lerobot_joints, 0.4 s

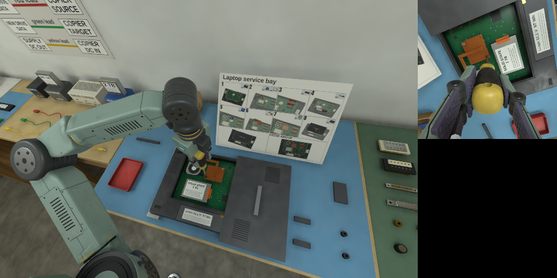R joints -57 117 61 116 53 101 -139, 572 -67 1058, 1 1 -100, -94 35 0, 31. Torso joints 619. Base. Camera 342 -226 1562, 50 25 -83, 28 -95 -12
{"j1.pos": -57.4, "j2.pos": 116.5, "j3.pos": 61.1, "j4.pos": 116.0, "j5.pos": 53.3, "j6.pos": 101.3, "j7.pos": -138.5, "grip.pos": 26, "t1.pos": 618.6, "forward.pos": 0.0, "left.pos": 0.0, "turn_left.pos": 0.0}

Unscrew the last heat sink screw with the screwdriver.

{"j1.pos": -54.3, "j2.pos": 111.9, "j3.pos": 58.3, "j4.pos": 115.3, "j5.pos": 55.5, "j6.pos": 106.3, "j7.pos": -117.7, "grip.pos": 0, "t1.pos": 618.4, "forward.pos": 0.0, "left.pos": 0.0, "turn_left.pos": 0.0}
